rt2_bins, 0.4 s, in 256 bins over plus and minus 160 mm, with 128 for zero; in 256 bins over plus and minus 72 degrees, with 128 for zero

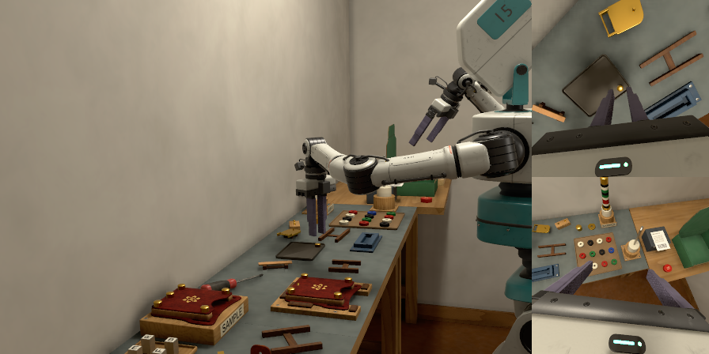R 462 -330 1132, 57 -3 -82, -6 -100 0, 128. L 588 175 896, 0 0 -100, -19 -98 1, 29. Base. Camera -331 1575 1338, 61 -77 -16, -79 -62 -4

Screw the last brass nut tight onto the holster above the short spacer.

0 128 128 128 128 128 128 0 128 128 108 128 128 129 196 128 128 128
